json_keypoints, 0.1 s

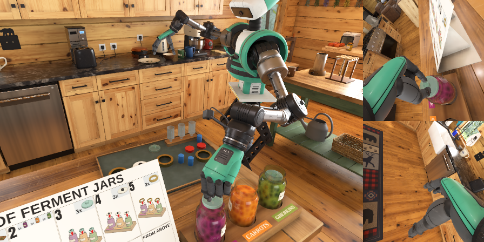R 433 -215 1273, -1 0 -100, 100 -7 0, 96, tips 15 -12 123, 21 106 124, 4 106 125, -13 107 122, -28 104 102. L 276 769 1109, 0 0 -100, -67 -74 0, 5, tips 15 -32 124, 16 -59 125, 7 -45 63, -10 -43 56, -22 -42 51. Base. Camera 371 1212 1547, -3 -89 -46, -100 3 1
{"right": {"points": [433.3, -214.4, 1392.6, 374.9, -210.6, 1272.9, 490.6, -219.1, 1272.3], "thumb": [15.0, -12.1, 123.1], "index": [21.1, 105.7, 124.2], "middle": [4.0, 106.3, 125.3], "ring": [-12.5, 106.7, 121.6], "little": [-28.1, 104.4, 102.2]}, "left": {"points": [276.7, 769.3, 1228.9, 267.9, 760.0, 1108.9, 284.8, 778.6, 1108.8], "thumb": [15.4, -31.7, 123.8], "index": [15.7, -58.6, 125.3], "middle": [6.7, -44.9, 62.5], "ring": [-10.1, -42.6, 56.0], "little": [-21.9, -41.8, 51.1]}, "base": [0.0, 0.0, 0.000]}

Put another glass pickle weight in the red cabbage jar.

{"right": {"points": [433.3, -214.5, 1392.6, 374.9, -210.7, 1272.9, 490.6, -219.2, 1272.4], "thumb": [14.9, -12.0, 123.1]}, "left": {"points": [276.6, 771.0, 1215.4, 269.5, 763.6, 1095.5, 282.9, 778.4, 1095.4], "thumb": [16.9, -45.4, 119.3], "index": [17.5, -45.5, 120.5], "middle": [6.6, -45.0, 63.3], "ring": [-10.5, -42.1, 56.5], "little": [-21.5, -41.8, 51.3]}, "base": [-0.1, -0.1, 0.000]}
